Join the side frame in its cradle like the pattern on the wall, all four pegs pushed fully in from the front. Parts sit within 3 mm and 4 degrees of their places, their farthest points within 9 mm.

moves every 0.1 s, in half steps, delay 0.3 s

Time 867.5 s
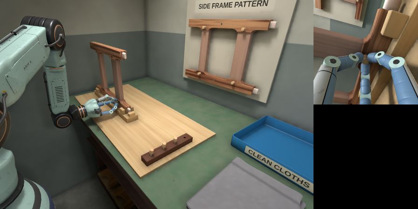C526 R447597456579501561490599512008t500487645i510506645m489505645e408510410

R504500504451500463500
R503500503483500485500
hold
Ri490490492m514495493
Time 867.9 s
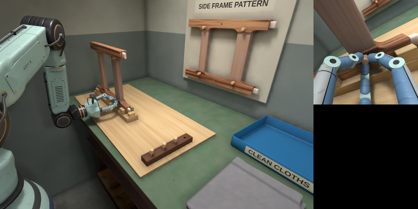C526 R447596456579501561536580451008t500487645i509507645m489504645e409510410

Rt500508496i492492494m511496495
R501500501t500503499i497497498m504499498
R499500499500500500500t500499500i501501500m499500500
R499500499t500497500i502502500m497501500
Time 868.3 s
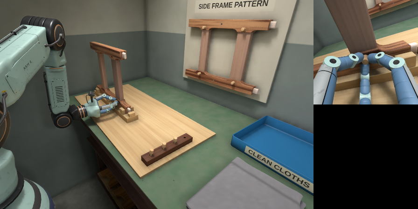C526 R447596456579501561541573446008t500487645i509507645m489504645e409510410

R499500499t500495500i504502500m496502500
R497500497t500483501i515507501m486509501
R496500496t500485501m487509501
R488500490t500490501m491507501
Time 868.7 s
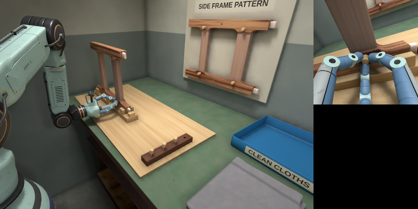C526 R447596456579501561541573445012t500485645i511508645m487505645e408510410

R479498481500502503500m494505501
R489486474504510510500
R506472469511520517500m499501500
R521462461515532527500i501500500
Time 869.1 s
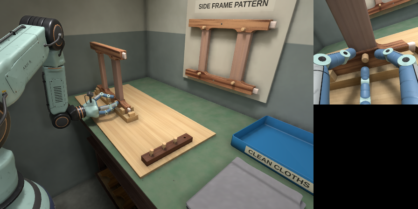C526 R446596455579501561541573446041t500470646i524514646m476513646e407510410

R528458457516538534500
R535462453515542539500
R542468452513544540500
R549476453512546539500
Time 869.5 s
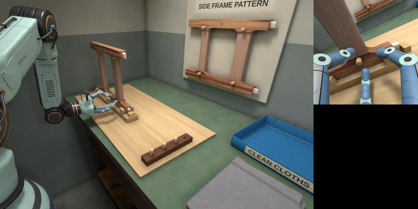C526 R446591448587507549524581446045t500470647i526515646m473515646e404501406

R552482453512546539500
R555486453513546540500
R558490451512546541500
R558492451512544541500
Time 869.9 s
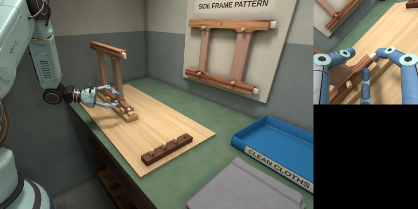C526 R455585436593530522483587454045t500470647i526515646m473515646e410485396

R561492451512542541500
R564494448513542540500
R565496447514542541500
R569498445516542540500
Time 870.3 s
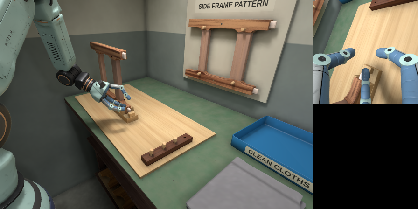C526 R467583424583556495445580476045t500470647i526515646m473515646e421473384

R574500447517542539500
R578504448519542540500
R583506448520542539500
R592508449523544536500
